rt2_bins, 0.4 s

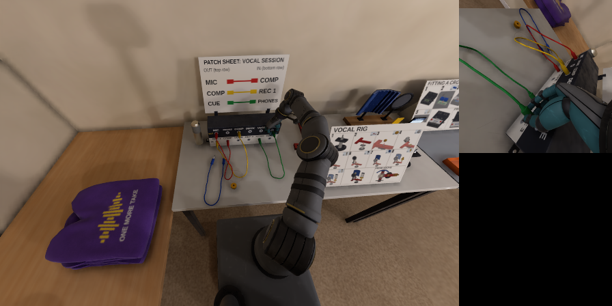R 585 -134 115, 10 -32 -94, 1 95 -32, 8, tips 15 29 104, 20 49 105, 4 50 105. Base. Head -5 52. Camera 14 152 701, 61 -5 -79, -9 -100 0

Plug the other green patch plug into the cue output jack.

0 127 128 127 128 128 128 222 127 111 135 130 141 133 128 134 130 128 128 128 128 128
